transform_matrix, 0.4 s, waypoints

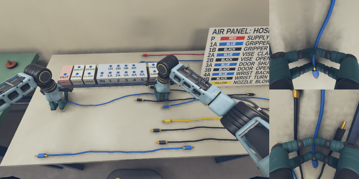R 515 -131 -1, -1 0 -100, 100 9 -1, 0, tips 19 -7 109, 19 7 109, -19 8 109, -19 -9 109. L 467 367 -2, 0 -1 -100, -100 -10 0, 0, tips 19 7 108, 19 -7 108, -19 -8 108, -19 9 109. Base. Head 0 54. Camera 127 2 596, 58 0 -81, 0 -100 0
right matrix: -0.095 0.995 -0.005 0.515 0.995 0.095 -0.001 -0.131 0.000 -0.005 -1.000 -0.001; gripper: 0.000; thumb: 0.019 -0.007 0.109; index: 0.019 0.007 0.109; middle: -0.019 0.008 0.109; ring: -0.019 -0.009 0.109
left matrix: 0.095 -0.995 -0.002 0.467 -0.995 -0.095 -0.005 0.367 0.005 0.002 -1.000 -0.002; gripper: 0.000; thumb: 0.019 0.007 0.108; index: 0.019 -0.007 0.108; middle: -0.019 -0.008 0.108; ring: -0.019 0.009 0.109
base: 0.000 0.000 0.000
head: 0.001 0.949

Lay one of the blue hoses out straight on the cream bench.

right matrix: -0.089 0.996 -0.002 0.514 0.996 0.089 0.002 -0.131 0.002 -0.002 -1.000 -0.003; thumb: 0.019 0.001 0.103; index: 0.019 -0.005 0.099; middle: -0.019 -0.004 0.099; ring: -0.019 0.005 0.099
left matrix: 0.095 -0.995 0.004 0.467 -0.995 -0.095 -0.004 0.367 0.005 -0.003 -1.000 -0.004; thumb: 0.019 -0.003 0.101; index: 0.019 0.007 0.096; middle: -0.019 0.007 0.096; ring: -0.019 -0.007 0.095
